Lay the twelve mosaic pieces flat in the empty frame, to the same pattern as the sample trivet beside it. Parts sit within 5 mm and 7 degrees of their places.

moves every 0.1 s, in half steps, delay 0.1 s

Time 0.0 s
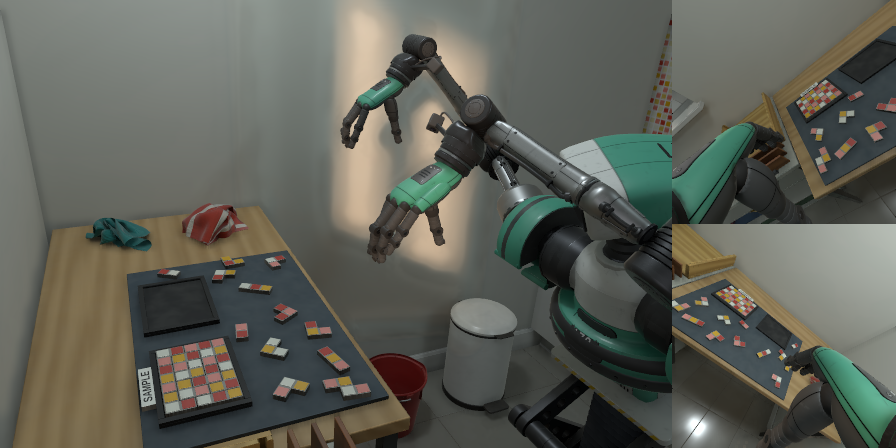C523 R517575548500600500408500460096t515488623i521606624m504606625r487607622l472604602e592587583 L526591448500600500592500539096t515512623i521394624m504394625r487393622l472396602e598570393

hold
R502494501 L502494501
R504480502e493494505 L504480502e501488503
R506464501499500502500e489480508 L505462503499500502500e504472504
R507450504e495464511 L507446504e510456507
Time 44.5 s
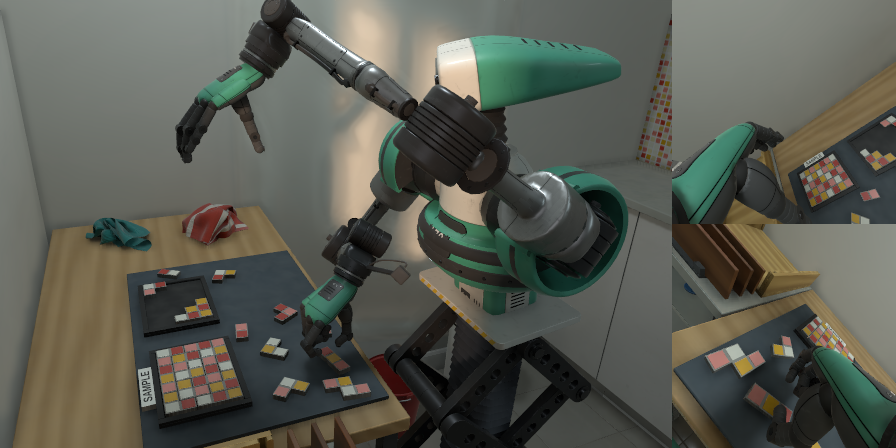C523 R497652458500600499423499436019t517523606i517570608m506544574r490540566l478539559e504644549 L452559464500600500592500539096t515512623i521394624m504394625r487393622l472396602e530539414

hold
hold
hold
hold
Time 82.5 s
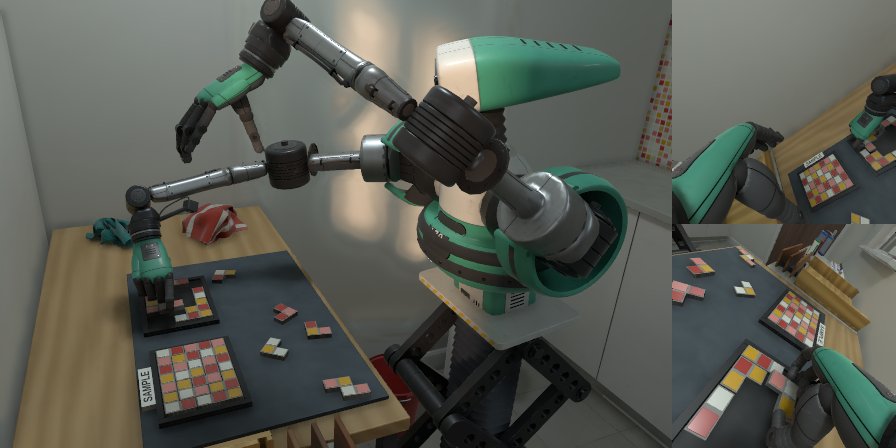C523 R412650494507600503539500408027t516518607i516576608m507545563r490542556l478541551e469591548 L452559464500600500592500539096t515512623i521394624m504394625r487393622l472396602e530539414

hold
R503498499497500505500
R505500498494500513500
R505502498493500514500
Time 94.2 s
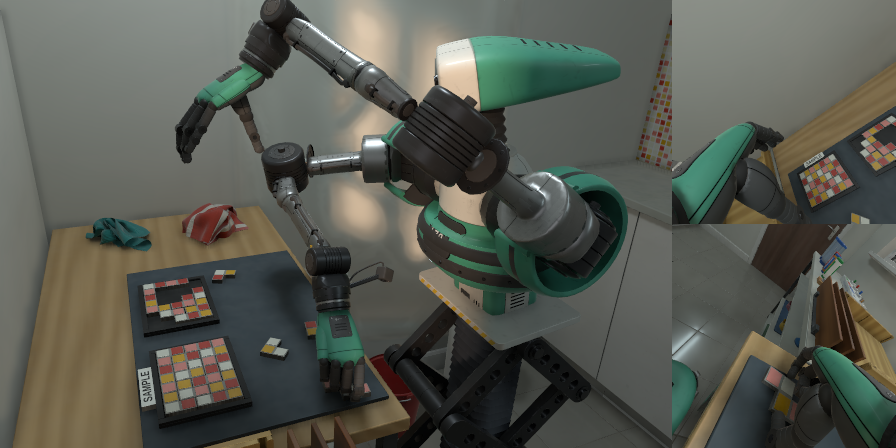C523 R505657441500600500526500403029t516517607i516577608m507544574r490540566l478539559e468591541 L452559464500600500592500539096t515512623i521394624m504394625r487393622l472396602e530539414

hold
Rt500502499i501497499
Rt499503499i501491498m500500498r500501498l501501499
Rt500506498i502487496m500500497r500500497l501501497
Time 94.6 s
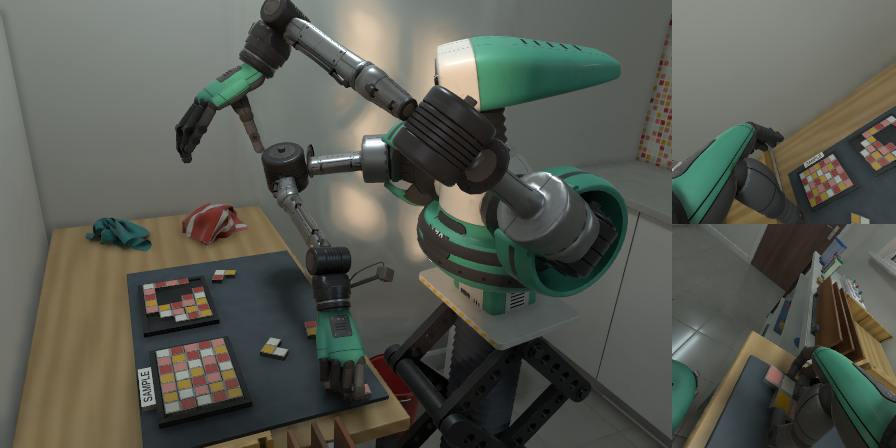C523 R505657441500600500526500403026t517519606i516578608m507544574r490540566l478539559e468591541 L452559464500600500592500539096t515512623i521394624m504394625r487393622l472396602e530539414

Rt500509498m500500497
Ri501489497m500500497r500500497l501500497
Rm500500497r500500497
Rm500500497l500500498
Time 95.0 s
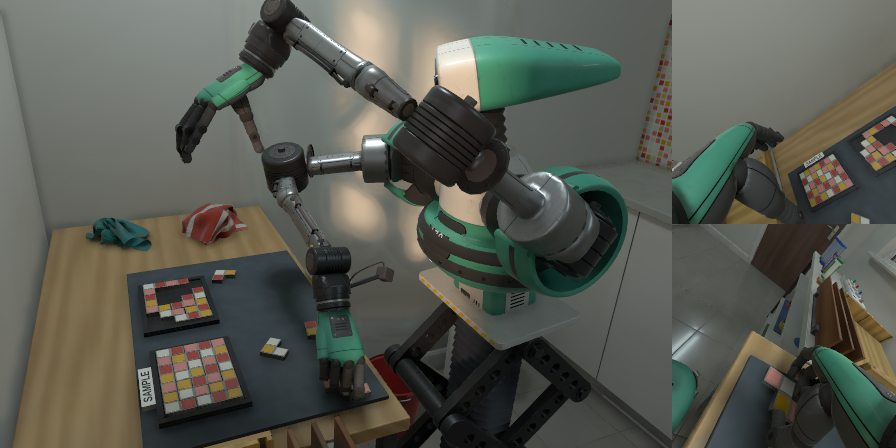C523 R505657441500600500526500403027t516518607i516576608m507544570r490540562l479540556e468591541 L452559464500600500592500539096t515512623i521394624m504394625r487393622l472396602e530539414

Rm500500497r500500497l500500498
hold
Rt500510497m500500497r500501497l500501498
R502498501
R502488501
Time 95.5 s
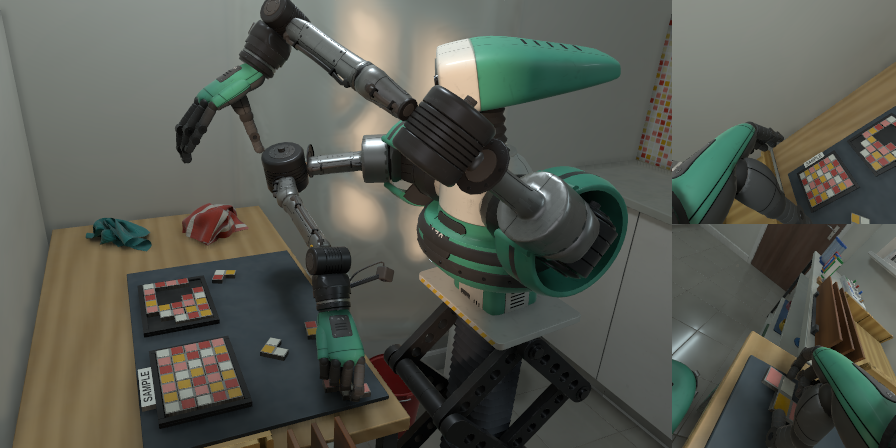C523 R505657441500600500526500403027t516518607i516576608m507544566r490540559l479540553e468591541 L452559464500600500592500539096t515512623i521394624m504394625r487393622l472396602e530539414

R499474502m500501498r499501498l500501498
R487466509501506498500e498476517
R473466522501512494500e500474531
R454472540502522492500r500502499e504480555
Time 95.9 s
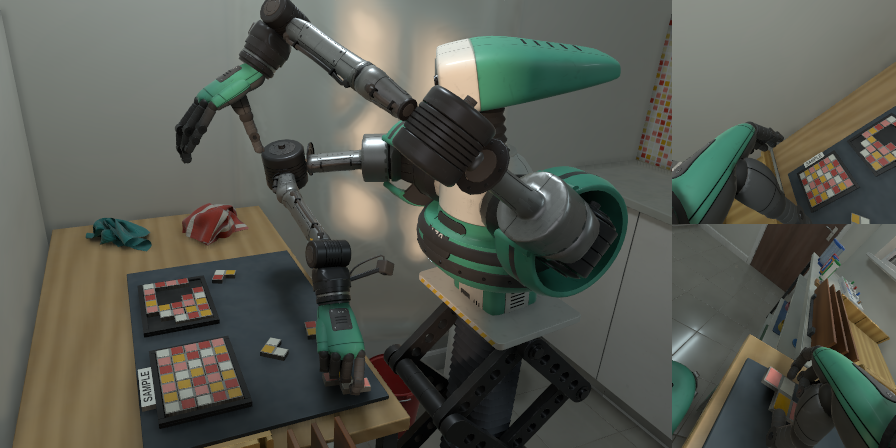C523 R504653442500600500525500403027t516519607i516576608m507545563r490541556l478541551e468589542 L452559464500600500592500539096t515512623i521394624m504394625r487393622l472396602e530539414

R438480554502528492500
R422484564501534494500
R415490572501538494500
R414494576500542496500
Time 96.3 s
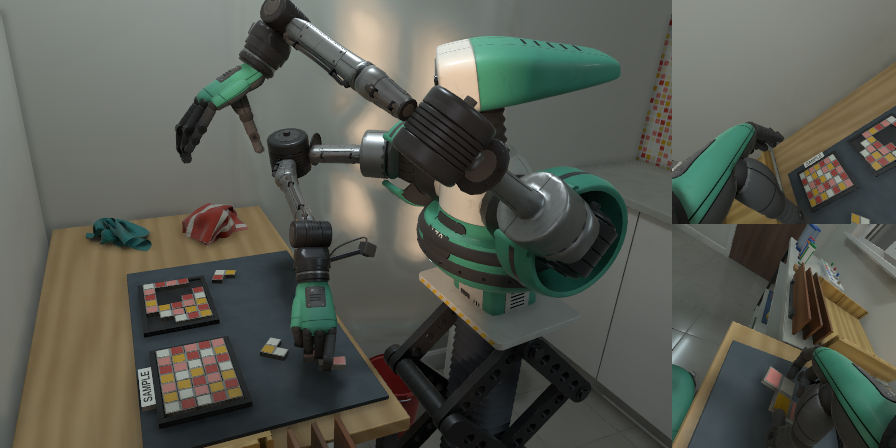C523 R493648451506600500507500400027t516519607i516576608m507545563r490543556l478542551e470586557 L452559464500600500592500539096t515512623i521394624m504394625r487393622l472396602e530539414

R411498576501542498500
R412500575500540500500e537490579
R412500575502540501500
R414498576502540501500
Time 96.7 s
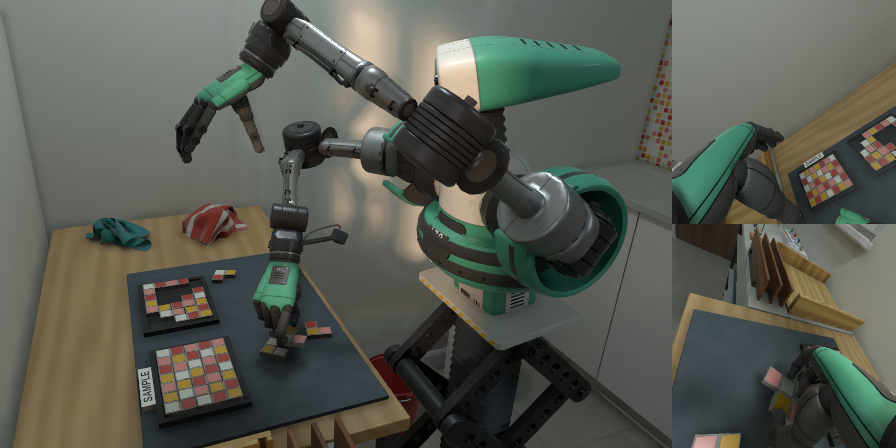C523 R475648467508600498478500402027t516519607i516576608m507545563r490543556l478542551e477585575 L452559464500600500592500539096t515512623i521394624m504394625r487393622l472396602e530539414

R413498577502540501500
R413500577500540500500
R412500575500542500500
R412500575500542500500
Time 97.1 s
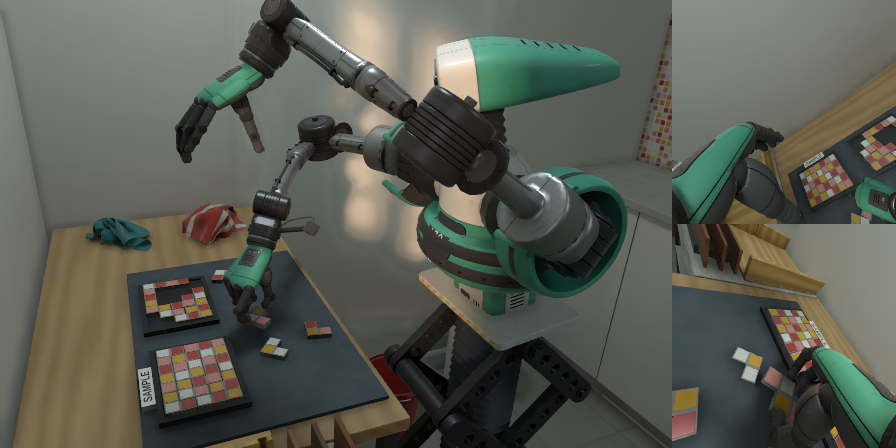C523 R458647482507600496452500412027t516519607i516576608m507545563r490543556l478542551e486585586 L452559464500600500592500539096t515512623i521394624m504394625r487393622l472396602e530539414

R412500575502540501500
R414498576502540501500
R414498576502540501500e515492514
R414500576499542502500
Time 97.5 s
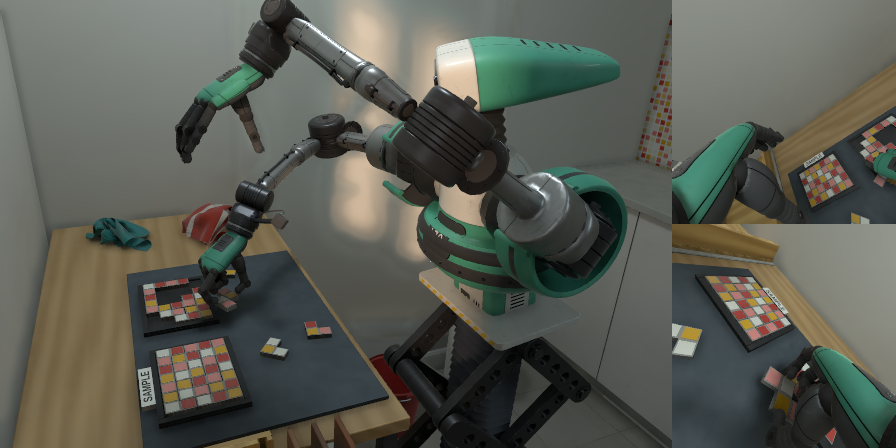C523 R440648497506600495429500429027t516519607i516576608m507545563r490543556l478542551e491585592 L452559464500600500592500539096t515512623i521394624m504394625r487393622l472396602e530539414

R415502572499540502500
R426508564500536500500
R439510552502528501500
R457512537502520501500
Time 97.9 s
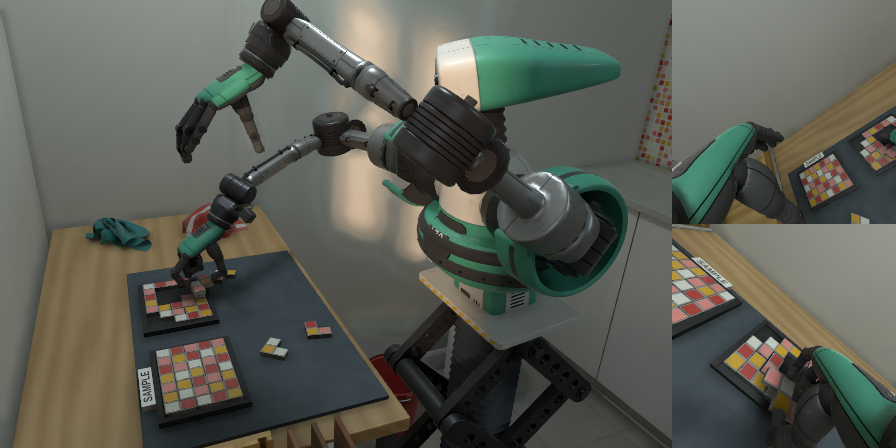C523 R424648512504600493413500451027t516519607i516576608m507545563r490543556l478542551e493584594 L452559464500600500592500539096t515512623i521394624m504394625r487393622l472396602e530539414

R472510524501514503500
R486506511
R496502504
R500500500500500500500
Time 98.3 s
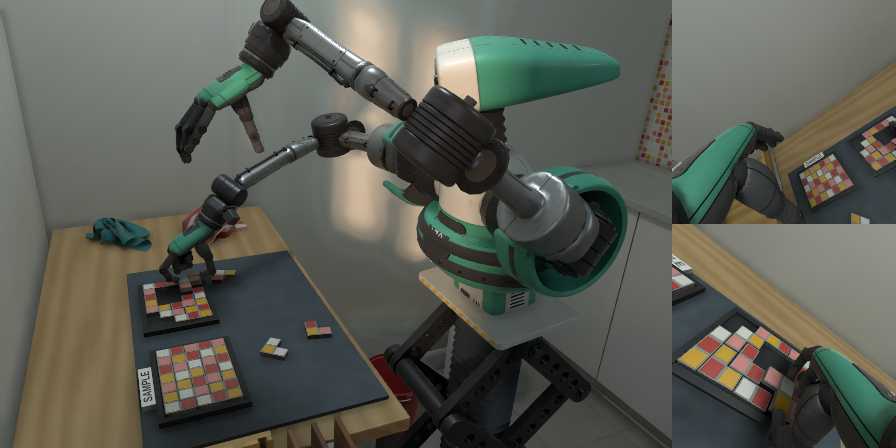C523 R417651518503600493408500461027t516519607i516576608m507545563r490543556l478542551e493584594 L452559464500600500592500539096t515512623i521394624m504394625r487393622l472396602e530539414

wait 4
R503498499
hold
hold
hold
R500502500
R501506503
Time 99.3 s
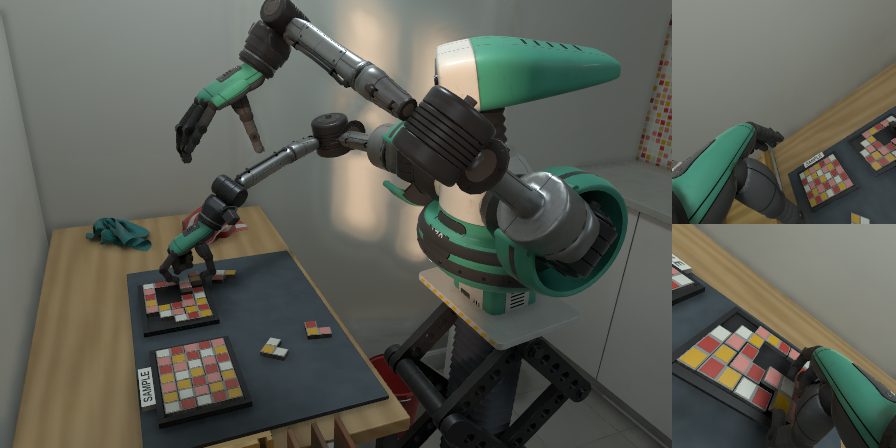C523 R417651518503600493408500461027t516519607i516576608m507545563r490543556l478542551e493584594 L452559464500600500592500539096t515512623i521394624m504394625r487393622l472396602e530539414

R501510503
R501512503
R500512500
R502512501
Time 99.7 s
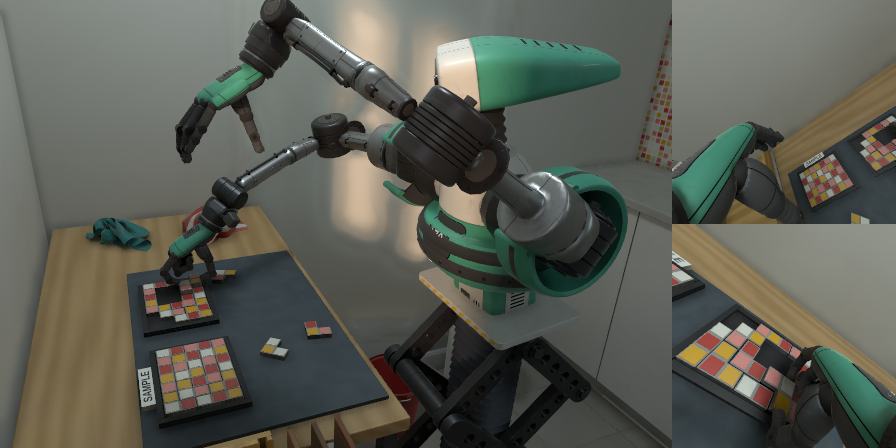C523 R417653518503600493408500461027t516519607i516576608m507545563r490543556l478542551e493585593 L452559464500600500592500539096t515512623i521394624m504394625r487393622l472396602e530539414

R503508499
hold
hold
R500500500
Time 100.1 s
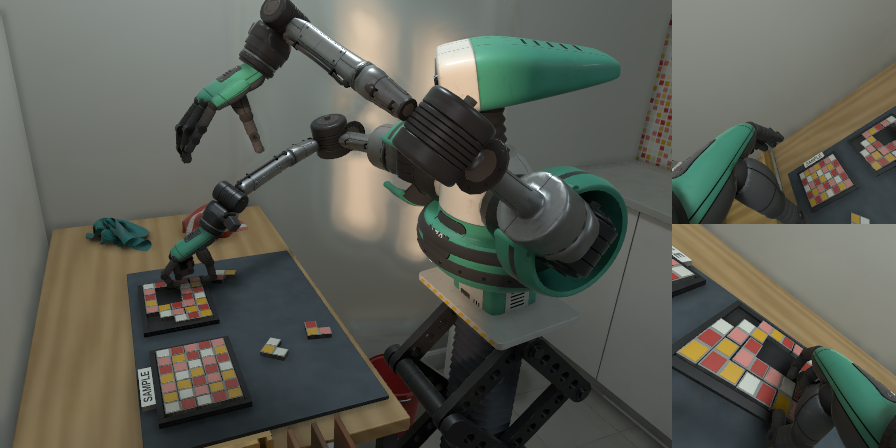C523 R417654518503600493408500461027t516519607i516576608m507545563r490543556l478542551e492585593 L452559464500600500592500539096t515512623i521394624m504394625r487393622l472396602e530539414

hold
hold
hold
R502498501t500505498i501494498
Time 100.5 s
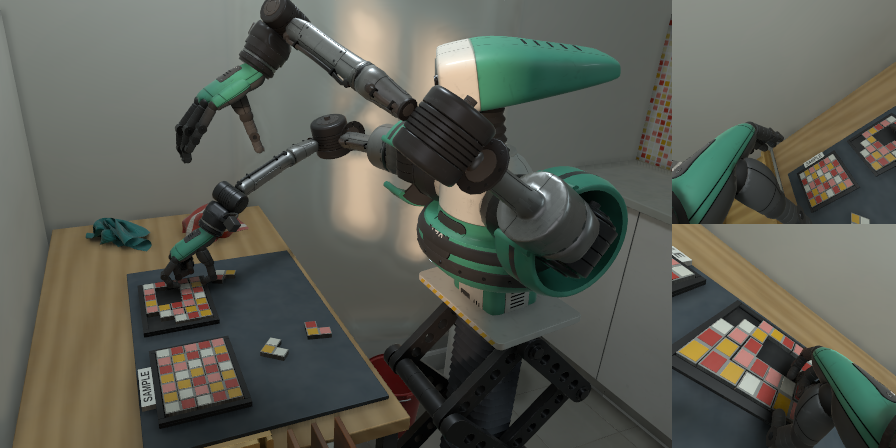C523 R417655518503600493408500461027t516519607i516576608m507545563r490543556l478542551e492585593 L452559464500600500592500539096t515512623i521394624m504394625r487393622l472396602e530539414

R502496501t500501500i500499500
R500494500t500499500i500501500
R500492500t499498501i500502500
R500486500502500501500t499497501i499503501
R504480502505502503500t499494505i499505506m500499505r500498504l500499504
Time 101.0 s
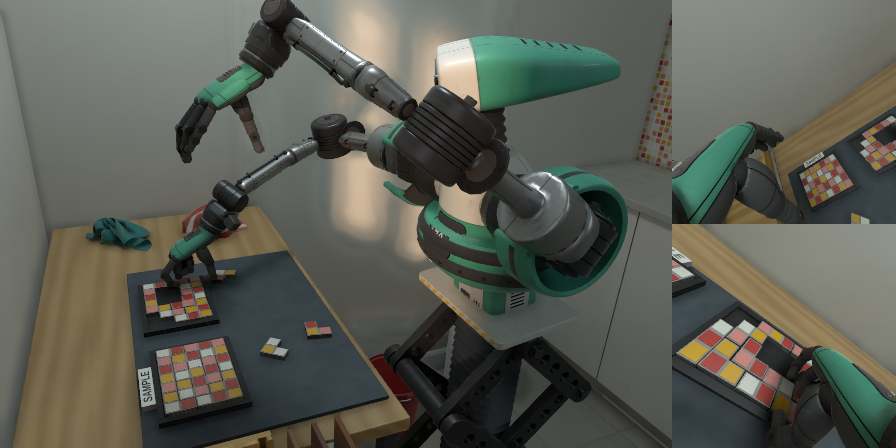C523 R417654518503600493408500461028t516518607i516577608m507545563r490543556l478542551e493585593 L452559464500600500592500539096t515512623i521394624m504394625r487393622l472396602e530539414

R515476519507512504500t499495504i499504505m500499506l500499503
R533480541508524502500m500500506r500498507l501498506
R552494566506538501500m500500506r500500504l500500503
R562508578506546501500t500499501m500500505r500500504l500500503
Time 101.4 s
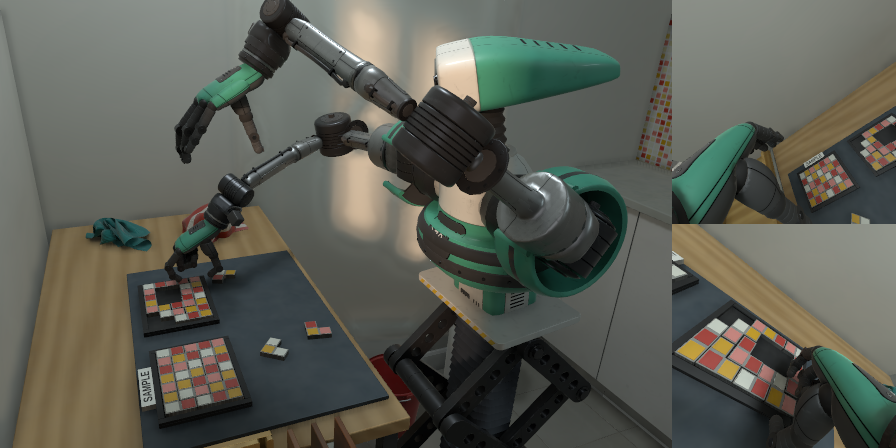C523 R420650522501600497405500469036t515512612i515582613m507544569r490541560l478540554e496584596 L452559464500600500592500539096t515512623i521394624m504394625r487393622l472396602e530539414

R555522570504542502500r500500502l500500502
R539526548502530501500r500500502
R520520523m499500501r500500502
R507508508501504498500l501500501
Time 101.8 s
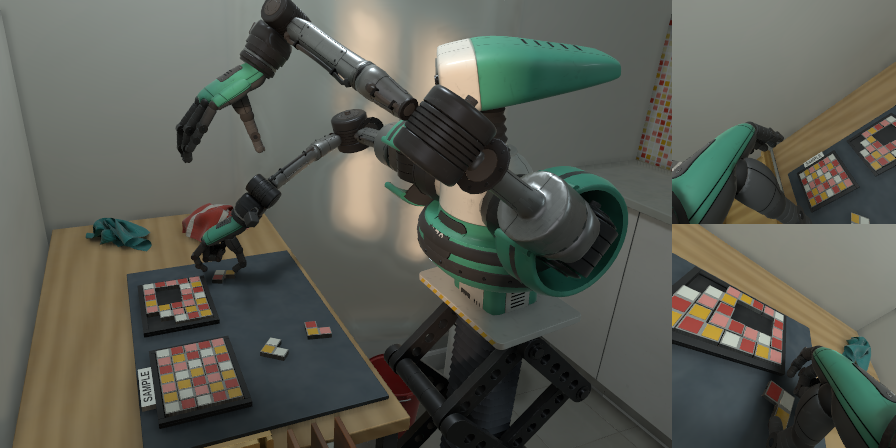C523 R431653535499600499400499495037t515511613i515582613m507544573r490541564l478540558e506584603 L452559464500600500592500539096t515512623i521394624m504394625r487393622l472396602e530539414

Rr500499501
hold
Rl500499501
R500506500t501505494i501495494
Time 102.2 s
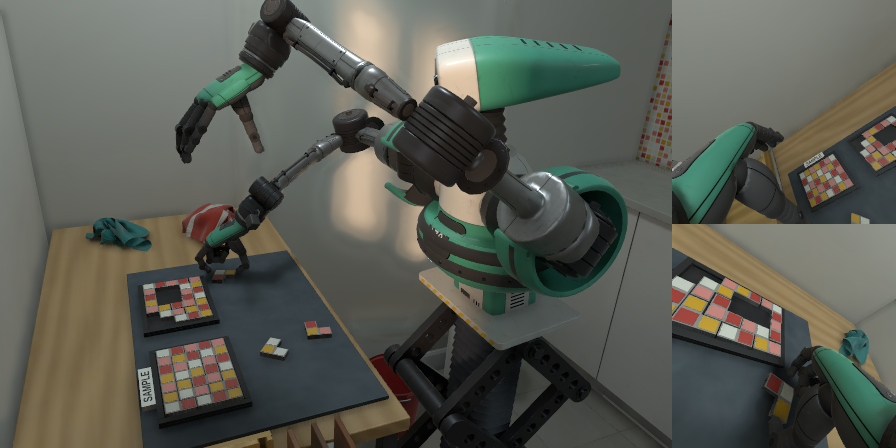C523 R432654536500600500400500497037t515511613i515582613m506544574r490540566l479540559e506584603 L452559464500600500592500539096t515512623i521394624m504394625r487393622l472396602e530539414

R501516503502502501500
R503520504t501505495i501496496
Rt501505498i501496499
Rt501505499i501495500
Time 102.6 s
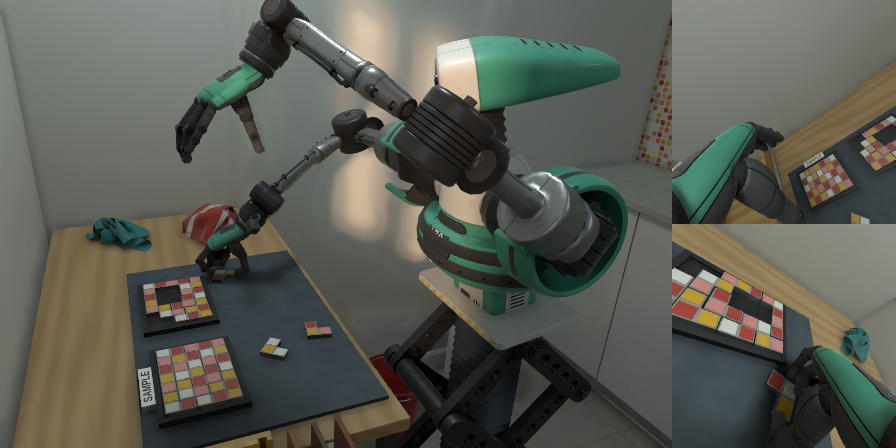C523 R432657537500600500400500498029t516517607i516577608m506544574r490540566l479539560e506584603 L452559464500600500592500539096t515512623i521394624m504394625r487393622l472396602e530539414

Rt499500500i501495500
Rt500503499i500497499l500500499
Rt500505499i500495498m501500497r500501498l501501498
Rt500507499i500495498r500500497l501500497
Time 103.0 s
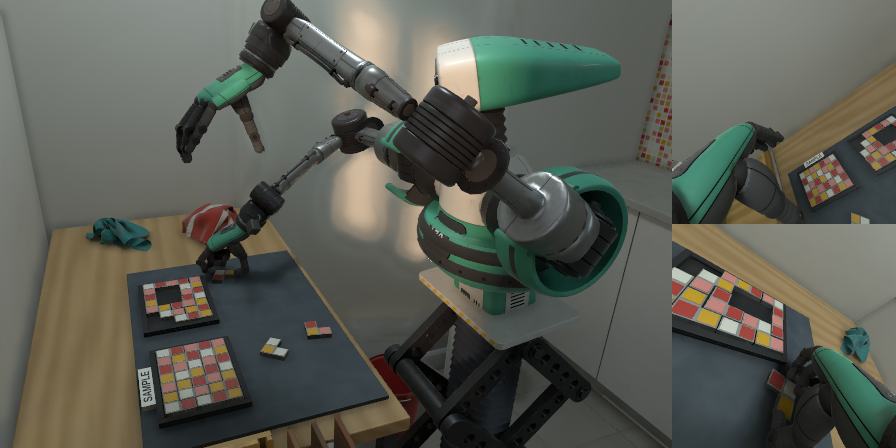C523 R432657537500600500400500498027t516517607i516576608m506544574r490540566l478539559e506584603 L452559464500600500592500539096t515512623i521394624m504394625r487393622l472396602e530539414

R500496500i501493498m500500497r500500497l501500497
R500486500t500507499m500500497r500500497l500500498
R499474497500498500500t500508498i501492498m500500497r500500497l500500498
R495468488496488500500
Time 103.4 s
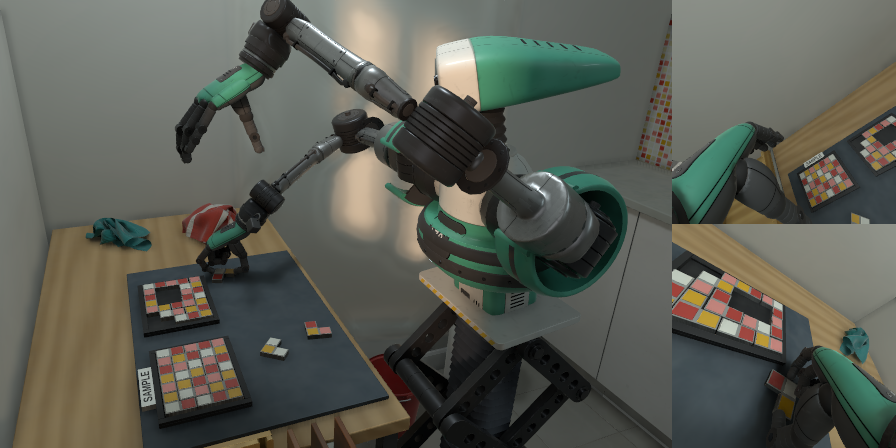C523 R432655537500600500400500498027t516518607i516576608m506544570r490540562l479539556e506584603 L452559464500600500592500539096t515512623i521394624m504394625r487393622l472396602e530539414

R489468477494474499500t501509497i502491497m500500497r500500497l500501498
R480472459495454497500
R474478440495436497500t500510497i501489496m500500497r500501498l501501498
R467486426494422495500
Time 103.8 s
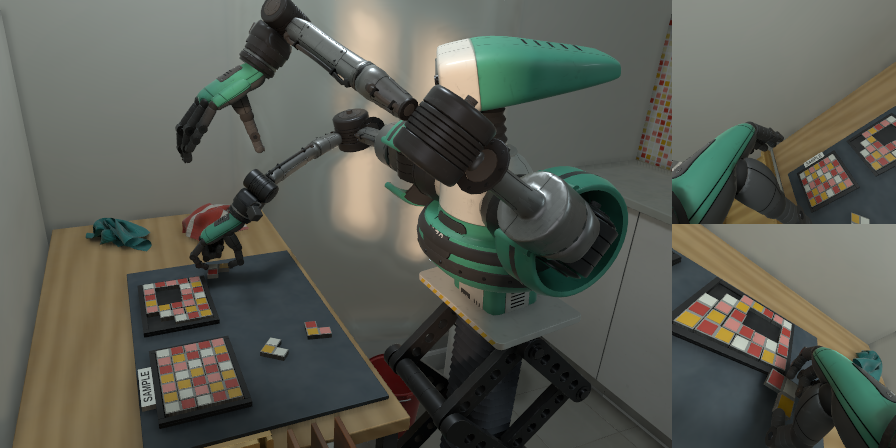C523 R429650531501600497403501475026t517519607i517577608m506544566r490540559l479540554e506583603 L452559464500600500592500539096t515512623i521394624m504394625r487393622l472396602e530539414

R465492418494412495500i501488496m500500497r500501498l500501498e441500462
R462494414495408497500e426498443
R460496413496408498500
R463498413498408499500i502489496m500501499r499501499l500501499
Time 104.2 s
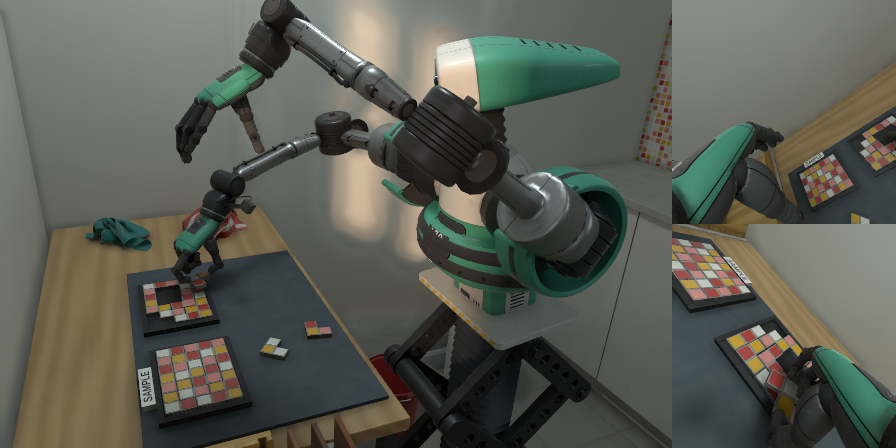C523 R422648515506600496434501425026t517519607i516576608m506544563r490541557l478541552e495584595 L452559464500600500592500539096t515512623i521394624m504394625r487393622l472396602e530539414

R464498411498406499500
R464500411500406500500
R465502413499408502500
R468504424497420501500r500501499
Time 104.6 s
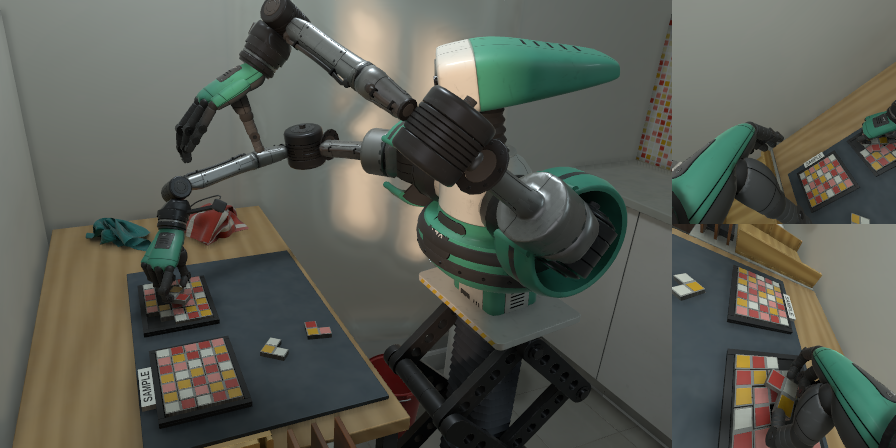C523 R414648497508600500492501400027t517519607i516576608m506545563r490542556l478542551e477587574 L452559464500600500592500539096t515512623i521394624m504394625r487393622l472396602e530539414

R475508438498436499500
R483510458500454500500
R489510472501470503500
R495504488501484503500
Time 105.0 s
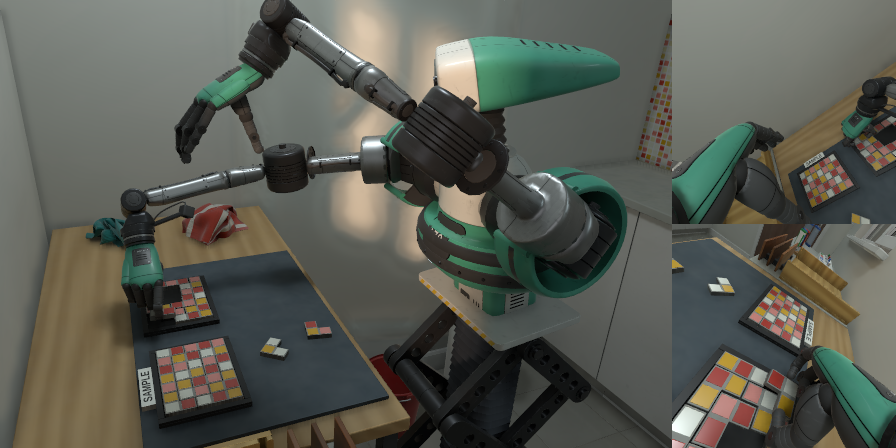C523 R409650486508600502533499406027t517519607i516576608m506545563r490543556l478542551e468591544 L452559464500600500592500539096t515512623i521394624m504394625r487393622l472396602e530539414

R497502496
hold
hold
R500498500
R500500500
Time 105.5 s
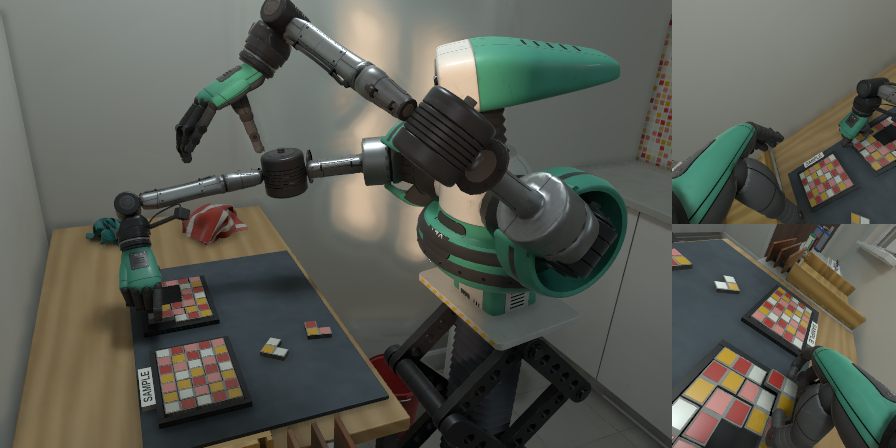C523 R409651485507600503537500407027t517519607i516576608m506545563r490543556l478542551e468592536 L452559464500600500592500539096t515512623i521394624m504394625r487393622l472396602e530539414

R499504502500498500500
R499508502500496500500
R498508499
R500508500
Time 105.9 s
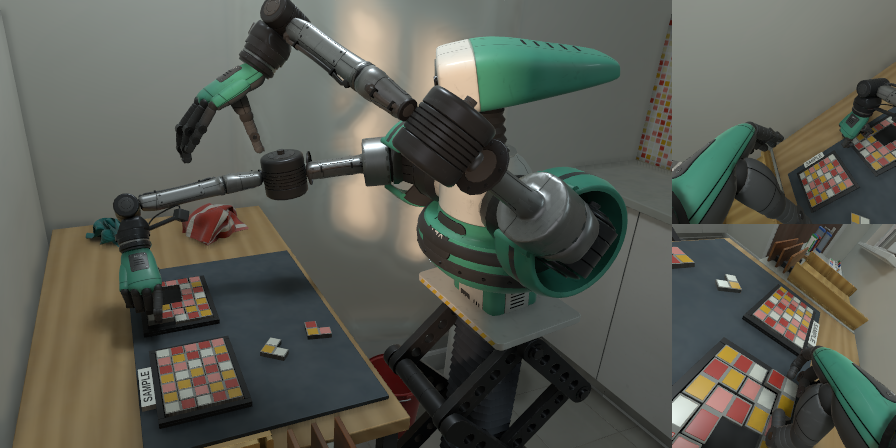C523 R409652485506600503539500408027t517519607i516576608m506545563r490543556l478542551e468592535 L452559464500600500592500539096t515512623i521394624m504394625r487393622l472396602e530539414

R500508500
R501506503
hold
hold
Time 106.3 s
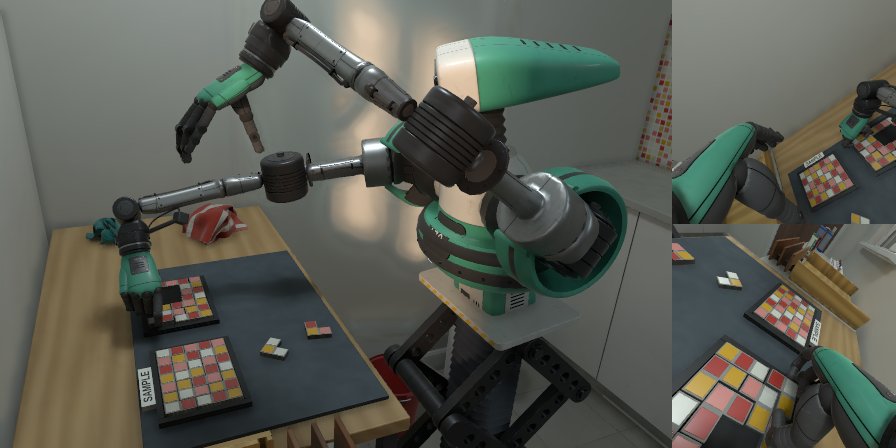C523 R408653485506600503539500408027t517519607i516576608m506545563r490543556l478542551e469593533 L452559464500600500592500539096t515512623i521394624m504394625r487393622l472396602e530539414

R500500500
hold
hold
Rt499507498i501491498
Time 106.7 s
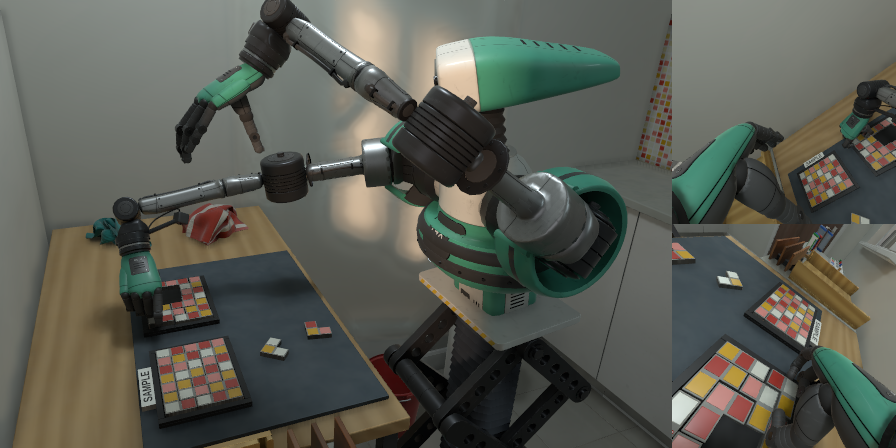C523 R408654485506600503538500408027t517519607i516576608m506545563r490543556l478542551e469593533 L452559464500600500592500539096t515512623i521394624m504394625r487393622l472396602e530539414

R500496500t500503499i501497499
R500494500t500499500i500501500
R500492500i500502500
R500486500499500502500t499498501i499503500
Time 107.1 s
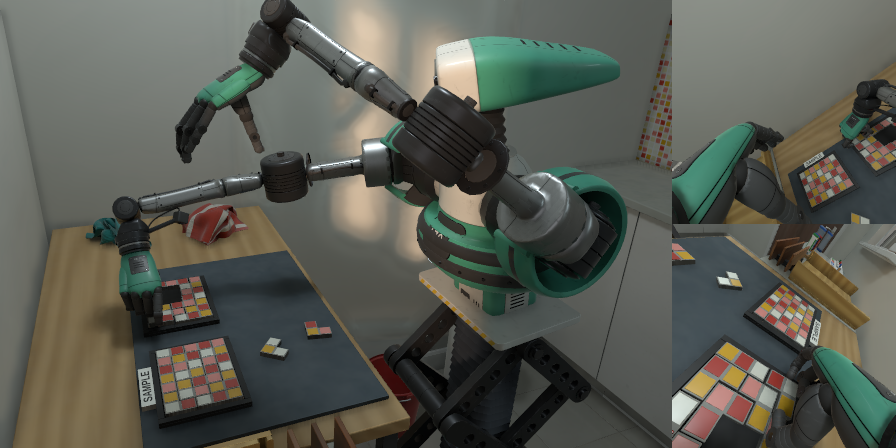C523 R408653485506600503539500408027t517518607i517577608m506545563r490543556l478542551e469593533 L452559464500600500592500539096t515512623i521394624m504394625r487393622l472396602e530539414

R504480502498500504500t499494506i499506506m500499504r500498502l500499501
R517480502497502505500t499494505i499504505m500498507r500498506l501498505e498484572
R533484501496504507500m500499508r500500505l500498504
R560488501496504507500m500500506r500499504l501498504
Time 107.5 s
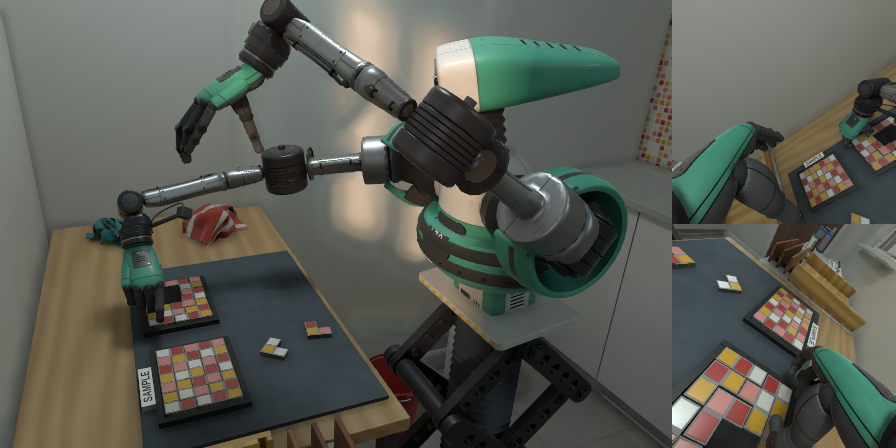C523 R410650485504600502538500407035t516513612i515582613m506543568r490541559l478540554e468591540 L452559464500600500592500539096t515512623i521394624m504394625r487393622l472396602e530539414

R580490501496506507500m500500505r500500502l501498503
R600492500498506504500m500500503r500500502l501499503
R612494499497508501500r500500502e531486596
R617498498498508499500r500500502
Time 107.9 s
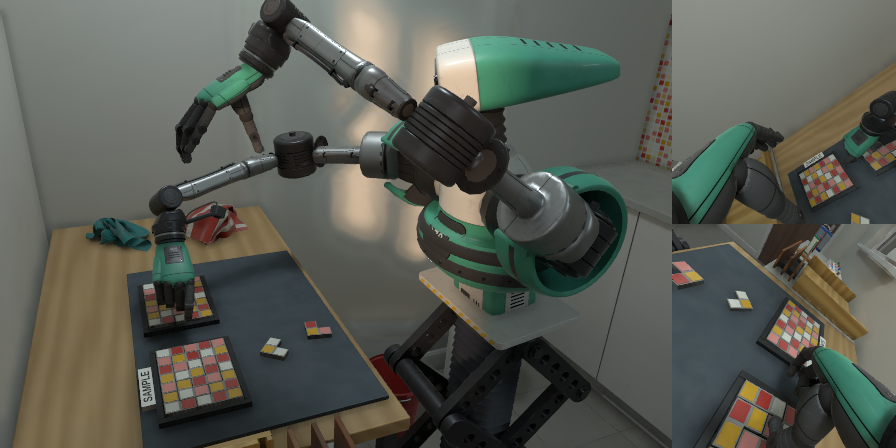C523 R427648485499600501534501406036t516512612i515582613m506543574r490541563l479538558e472589562 L452559464500600500592500539096t515512623i521394624m504394625r487393622l472396602e530539414

R617498498498508499500r500500502l500500501
R617500498499508497500r500500502l500500501
R616500499501508498500
R614500499500508500500
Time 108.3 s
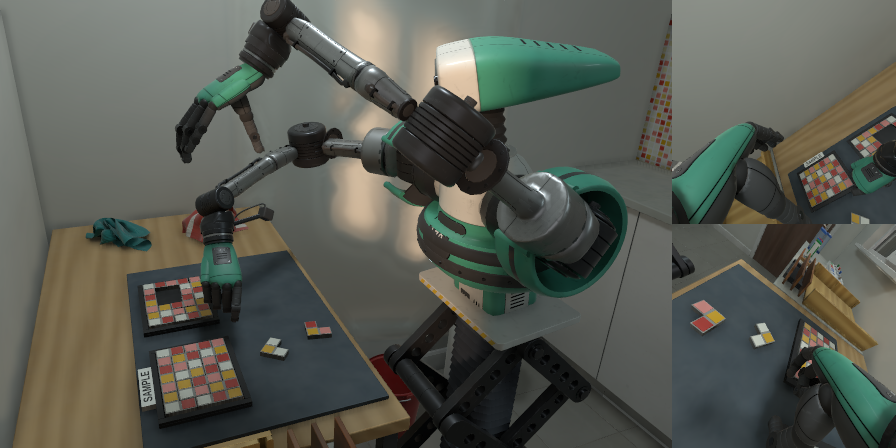C523 R450648484500600500528500404036t516512612i515582613m506543574r490541565l479539559e479587577 L452559464500600500592500539096t515512623i521394624m504394625r487393622l472396602e530539414

R614500499500508500500e529488541
R614504499498508499500
R612508499498508499500
R600516500499506497500
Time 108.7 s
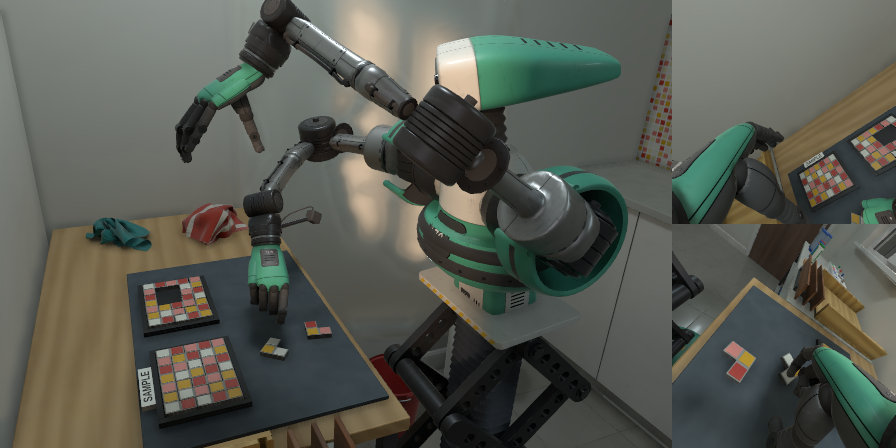C523 R473648484499600500522500402036t516512612i515582613m506543574r490541566l479539559e485585586 L452559464500600500592500539096t515512623i521394624m504394625r487393622l472396602e530539414

R580520500501506498500
R556524499
R538526499500504500500
R521518499
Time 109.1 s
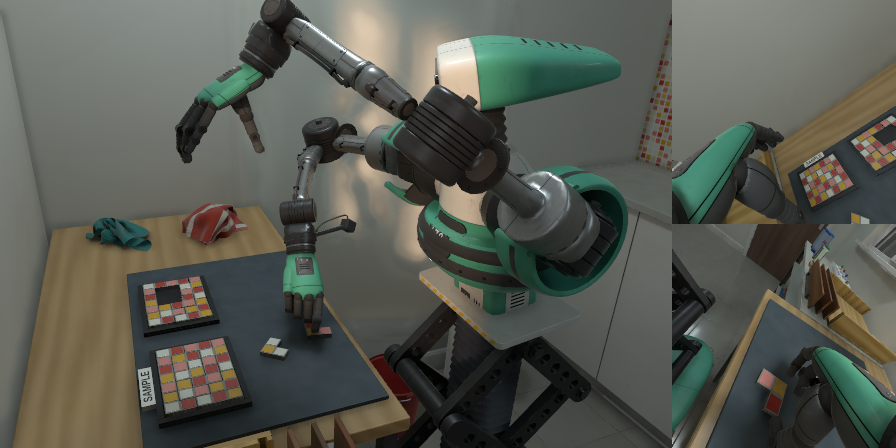C523 R488652484500600500519500402036t516512612i515582613m506543574r490541566l479539559e488587588 L452559464500600500592500539096t515512623i521394624m504394625r487393622l472396602e530539414

hold
R500500500
hold
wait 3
R499500502
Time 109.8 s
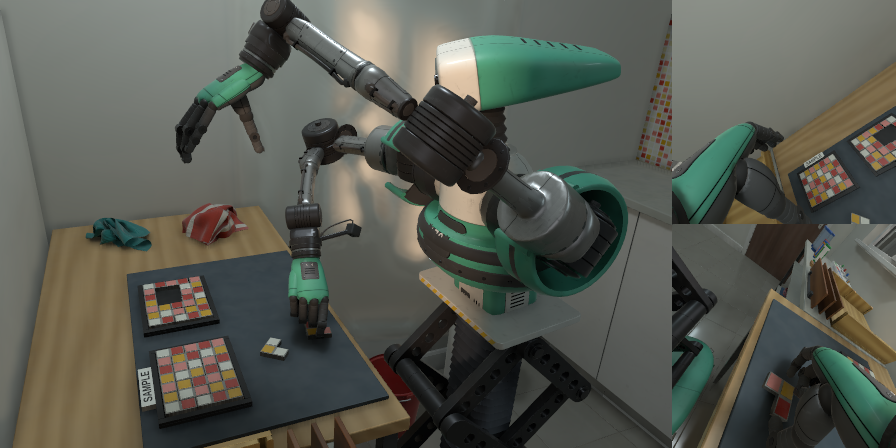C523 R489654484500600500518500402036t516512612i515582613m506543574r490541566l479539559e488587588 L452559464500600500592500539096t515512623i521394624m504394625r487393622l472396602e530539414

hold
hold
hold
R500510500500496500500t501505494i501495494
R500518500500494500500
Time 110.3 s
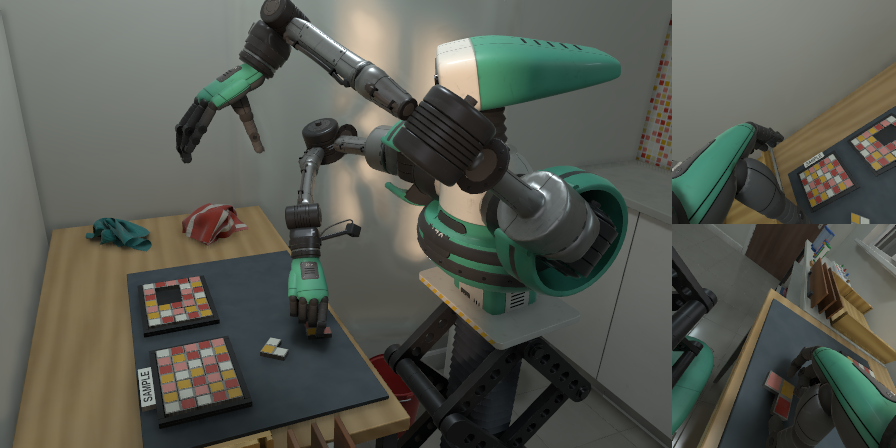C523 R489654484500600500518500402036t516512612i515582613m506543574r490541566l479539559e488587589 L452559464500600500592500539096t515512623i521394624m504394625r487393622l472396602e530539414

R500514500500494500500i500496496
Rt500504498i500496499
Rt500505500i500499500
R500498500t500505500i500501500
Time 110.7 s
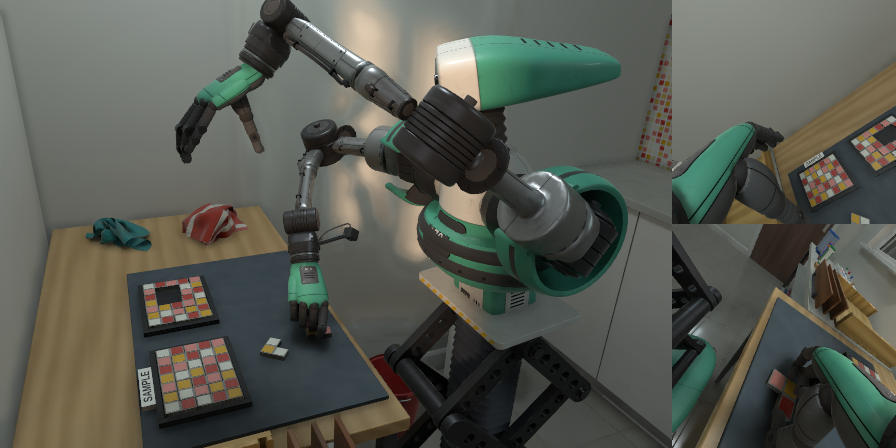C523 R489657484500600500521500402027t516518606i516576608m506543574r490541566l479539559e487588588 L452559464500600500592500539096t515512623i521394624m504394625r487393622l472396602e530539414

Rt500503499i500497499
Rt500505498i501492498m500500497r500500497l500501498
Rt501508498i502488497l501500497
R500492500m500500497r500500497l501501497
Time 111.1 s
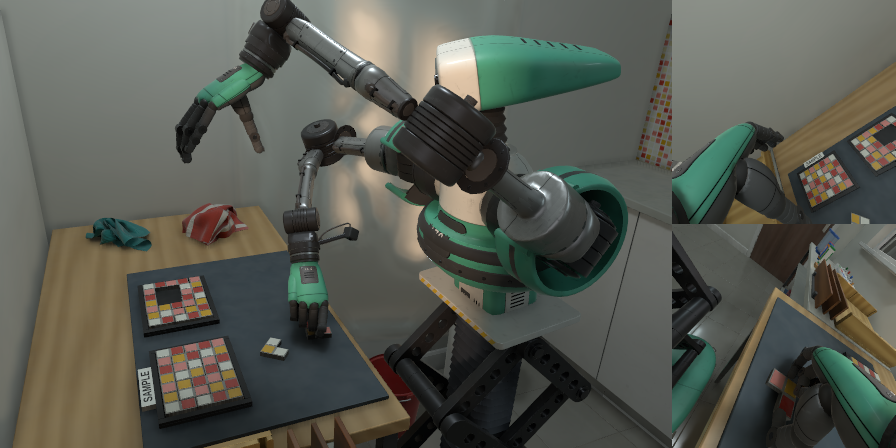C523 R489656484500600500521500402026t516519607i516577608m506543572r490541564l478539558e487588588 L452559464500600500592500539096t515512623i521394624m504394625r487393622l472396602e530539414

R500480500m500500497r500500497l501501497
R492470503501504498500m500500497
R479468507500510496500t500510497m500500497r500500497l500500498
R458470513501520494500m500500497r500500497l500500498
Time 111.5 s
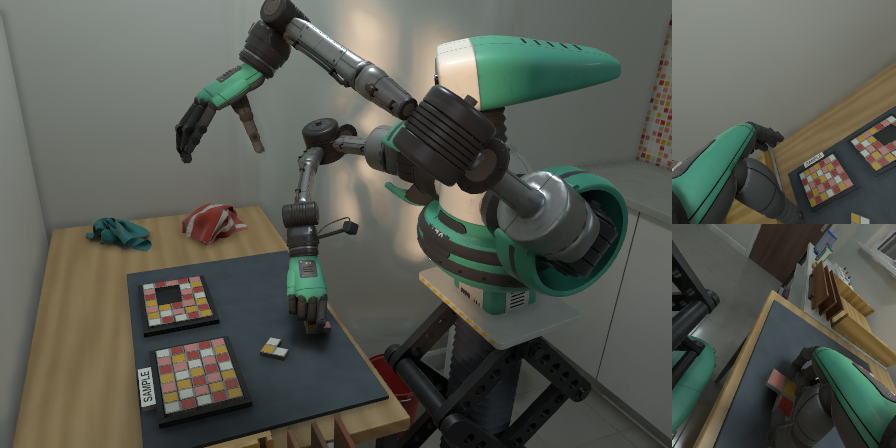C523 R488653484501600500519500402026t517518607i517576608m506543568r490541561l479540555e488587589 L452559464500600500592500539096t515512623i521394624m504394625r487393622l472396602e530539414

R437474520501530494500
R418480526501540494500m500500497r500501497l500501498
R404488531499546493500
R399494533499548493500
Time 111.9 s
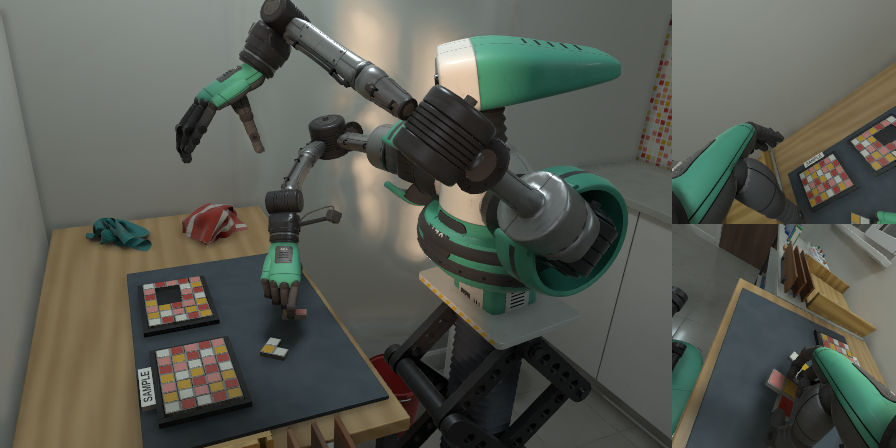C523 R475648489505600500497500400026t517519607i516576608m506544565r490541557l479540552e491585592 L452559464500600500592500539096t515512623i521394624m504394625r487393622l472396602e530539414

R398498534499550497500m500501498r499501499l500501499
R398498534500550500500
R398498534501550503500e500492500
R398498534501550503500
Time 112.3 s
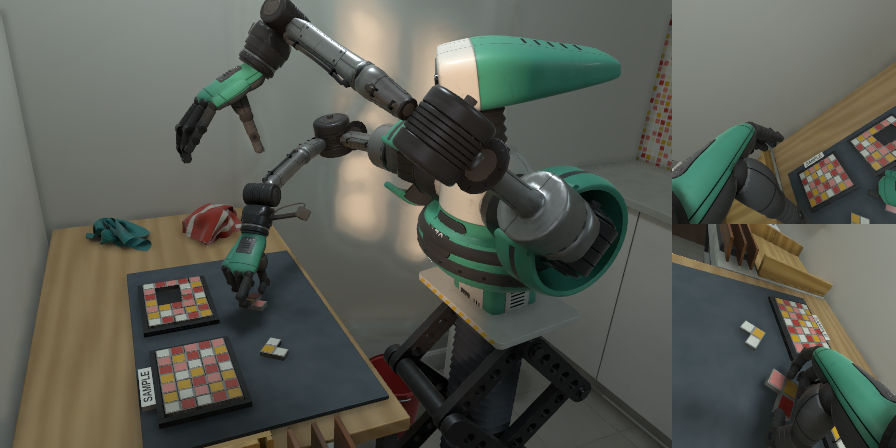C523 R454647496508600497463500407027t517519607i516576608m506544563r490542556l478542551e494585594 L452559464500600500592500539096t515512623i521394624m504394625r487393622l472396602e530539414

R397498532501550503500
R399500533502550501500
R399500533502550501500
R399500533499550502500
